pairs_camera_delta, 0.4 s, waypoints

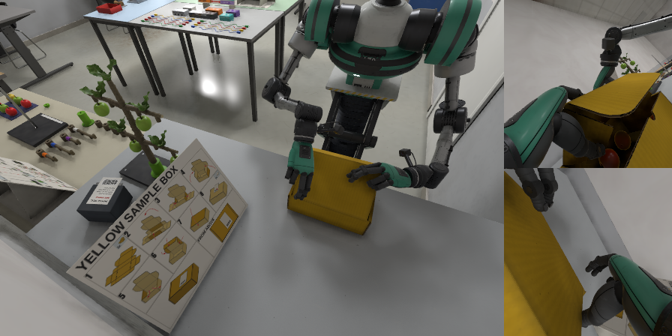R 143 53 744, -18 74 65, -2 66 -75, 77, tips 15 1 124, 24 93 125, 6 93 125, -10 40 66, -22 39 60. L 318 48 716, -81 45 37, 58 49 65, 77, tips 15 0 125, 24 -93 126, 6 -93 125, -10 -40 66, -21 -39 59. Base. Camera 1497, -6 -66 -75

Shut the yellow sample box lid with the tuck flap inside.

R: position x=-15 y=-32 z=-18 rotation rx=-0.3 ry=+0.1 rz=+0.0 grip=-14 thumb thumb_x=+0 thumb_y=+7 thumb_z=+0 index index_x=+0 index_y=-9 index_z=+0 middle middle_x=+0 middle_y=-7 middle_z=+0 ring ring_x=+0 ring_y=+0 ring_z=+0 little little_x=+0 little_y=+0 little_z=+0 | L: position x=+0 y=-1 z=-1 rotation rx=+0.2 ry=-0.1 rz=-0.2 grip=-2 thumb thumb_x=+0 thumb_y=-2 thumb_z=+0 index index_x=+0 index_y=+0 index_z=-1 middle middle_x=+0 middle_y=+0 middle_z=+0 ring ring_x=+0 ring_y=+0 ring_z=+2 little little_x=+0 little_y=+0 little_z=+0 | base forward=+0 left=+0 turn_left=+0.0
